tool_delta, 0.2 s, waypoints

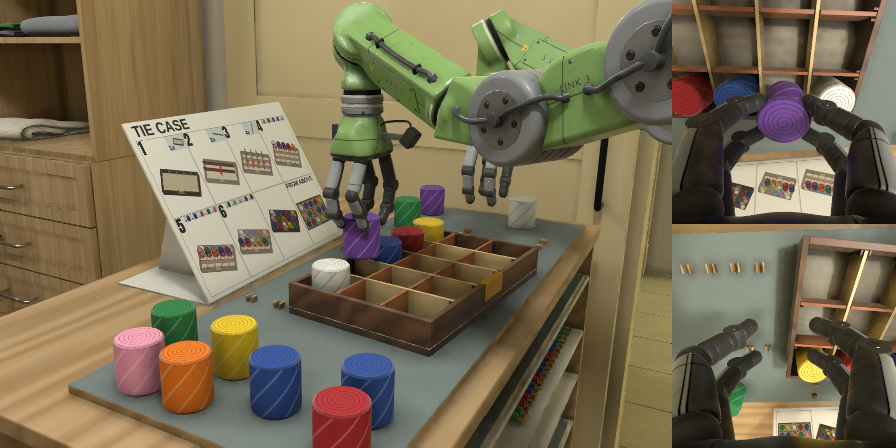R 259 251 1086, -1 100 0, -51 0 -86, 49, tips 18 -33 147, 18 32 146, -18 32 147, -18 -32 146. L 38 250 920, 1 100 -1, -59 0 -81, 32, tips 19 23 145, 18 -24 146, -18 -26 146, -18 25 146. Base. Camera 386, 0 27 96, 100 0 0

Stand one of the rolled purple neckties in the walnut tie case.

R500501500500500500501t500501500i500500500m500500500r500500500 L500500506501499500485t499472487i500541478m500541479r500459479 B500500500
